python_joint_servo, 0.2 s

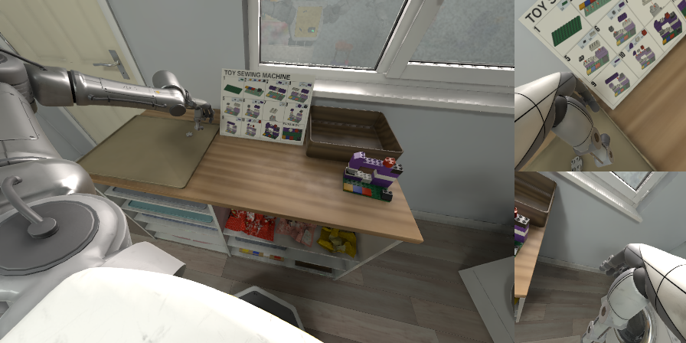R joints 35 125 -37 118 -84 47 -140, 463 -469 248, 0 0 -100, 97 -26 0, 104, tips 9 -10 133, 25 112 135, 7 113 135, -11 113 131. L joints 76 92 -96 105 73 -32 40, 645 514 96, 0 -1 -100, -100 6 0, 25, tips 15 -22 122, 17 -79 123, 6 -47 81, -11 -43 71. Torso joints 637. Base. Head 24 48. Camera 126 32 534, 61 27 -74, 41 -91 0
right.servo_j([0.618, 2.179, -0.648, 2.053, -1.465, 0.825, -2.450])
right.gripper.move(0.104)
right.move_thumb(0.009, -0.010, 0.133)
right.move_index(0.025, 0.112, 0.135)
right.move_middle(0.007, 0.113, 0.135)
right.move_ring(-0.011, 0.113, 0.131)
left.servo_j([1.334, 1.611, -1.674, 1.835, 1.268, -0.557, 0.697])
left.gripper.move(0.025)
left.move_thumb(0.015, -0.022, 0.122)
left.move_index(0.017, -0.079, 0.123)
left.move_middle(0.006, -0.047, 0.081)
left.move_ring(-0.011, -0.043, 0.071)
torso.move(0.637)
base.move(0.000, 0.000, 0.000)
head.move(0.418, 0.837)

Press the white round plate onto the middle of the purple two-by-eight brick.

right.servo_j([0.616, 2.177, -0.648, 2.054, -1.468, 0.825, -2.447])
left.servo_j([1.315, 1.630, -1.674, 1.718, 1.475, -0.506, 0.435])
left.gripper.move(0.026)
left.move_index(0.016, -0.079, 0.124)
left.move_ring(-0.011, -0.044, 0.071)
torso.move(0.638)
